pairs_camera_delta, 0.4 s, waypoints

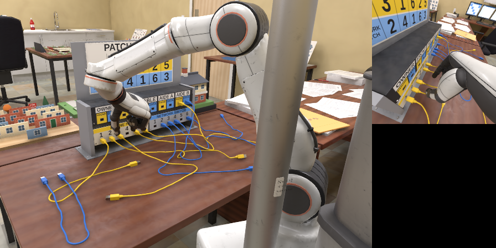R -219 18 1049, -29 74 61, 76 -20 61, 26, tips 22 33 177, 21 98 178, 9 62 102, -14 57 94, -31 56 82. Base. Camera 508, 2 -93 -36

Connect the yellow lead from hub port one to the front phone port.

position x=+6 y=-2 z=-8 rotation rx=-0.2 ry=+0.2 rz=-0.2 grip=-3 thumb thumb_x=-1 thumb_y=+3 thumb_z=+0 index index_x=+0 index_y=-1 index_z=+0 middle middle_x=+0 middle_y=+0 middle_z=+3 ring ring_x=+0 ring_y=+0 ring_z=+0 little little_x=+0 little_y=+0 little_z=+2 | base forward=+0 left=+0 turn_left=+0.0
